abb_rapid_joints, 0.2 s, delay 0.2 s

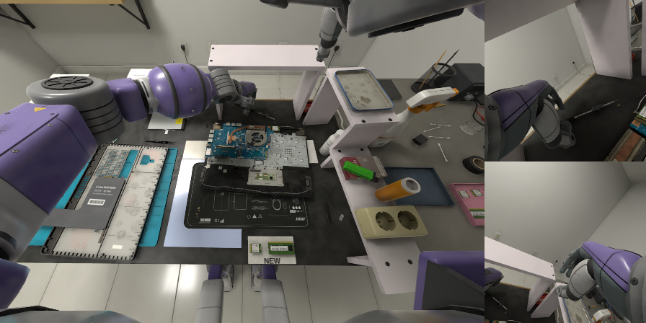R joints 153 42 -105 140 55 -104 113, 475 -145 347, 39 -15 -91, 85 -32 42, 26, tips 15 26 125, 24 67 125, 6 67 125, -10 40 66. L joints 100 18 -97 70 45 -32 55, 647 -34 32, 8 -19 -98, -91 39 -15, 16, tips 17 -25 106, 17 -69 108, 7 -44 74, -10 -40 65. Torso joints 383. Base. Head 0 63. Camera 164 0 502, 45 0 -89, 0 -100 0
T_ROB_R: MoveAbsJ [152.5,42.1,-105.0,140.2,55.0,-103.6,112.9], vmax, fine, tool0;
T_ROB_R: g_MoveTo 25.9;
T_ROB_R: Set_thumb [15.1,26.5,124.7];
T_ROB_R: Set_index [24.0,67.3,125.3];
T_ROB_R: Set_middle [6.1,67.5,125.3];
T_ROB_R: Set_ring [-10.1,40.4,65.8];
T_ROB_L: MoveAbsJ [100.5,18.1,-96.6,69.6,45.0,-31.9,54.5], vmax, fine, tool0;
T_ROB_L: g_MoveTo 15.8;
T_ROB_L: Set_thumb [17.1,-25.4,106.3];
T_ROB_L: Set_index [17.5,-68.6,108.0];
T_ROB_L: Set_middle [6.7,-43.7,73.7];
T_ROB_L: Set_ring [-10.3,-40.1,65.5];
Set_torso [383.1];
Set_base [0.0,0.0,0.0];
Set_head [-0.1,62.9];

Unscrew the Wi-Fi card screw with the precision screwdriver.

T_ROB_R: MoveAbsJ [152.6,42.1,-104.9,140.2,55.1,-103.6,112.8], vmax, fine, tool0;
T_ROB_R: g_MoveTo 26.2;
T_ROB_R: Set_thumb [15.2,26.3,124.7];
T_ROB_R: Set_index [24.0,67.3,125.2];
T_ROB_R: Set_middle [6.0,67.8,125.3];
T_ROB_R: Set_ring [-10.2,40.0,66.0];
T_ROB_L: MoveAbsJ [98.4,14.1,-99.4,60.1,46.8,-24.2,51.2], vmax, fine, tool0;
T_ROB_L: g_MoveTo 17.5;
T_ROB_L: Set_thumb [17.2,-24.1,106.3];
T_ROB_L: Set_index [17.5,-69.6,108.0];
T_ROB_L: Set_middle [6.7,-43.8,73.8];
T_ROB_L: Set_ring [-10.3,-40.2,65.2];
Set_head [-0.1,62.8];
